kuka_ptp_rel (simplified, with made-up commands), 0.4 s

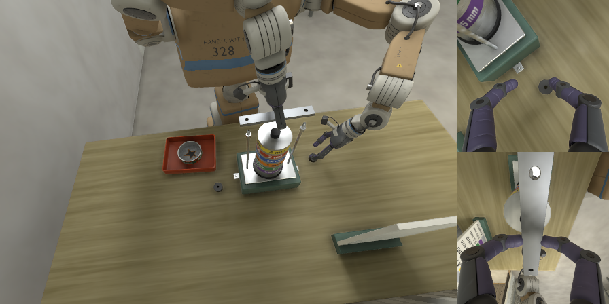R joints 132 -3 -108 74 -65 44 6, 408 4 338, 3 22 -97, -99 16 1, 23, tips 0 -21 130, 0 18 130. L joints 97 29 -117 79 -53 31 102, 423 184 94, -17 -39 -90, -74 66 -15, 47, tips 0 33 146, 0 -31 147. Torso joints 466. Base. Camera 720 -190 774, -49 8 -87, 27 96 -6

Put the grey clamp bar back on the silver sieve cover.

R: PTP_REL {A1 -2.63, A2 -0.64, A3 -1.42, A4 -1.18, A5 1.30, A6 -1.78, A7 -0.77}
R: GRIP(7.6)
L: PTP_REL {A1 2.60, A2 -5.07, A3 -3.00, A4 6.53, A5 -3.82, A6 -13.15, A7 1.54}
L: GRIP(47.3)
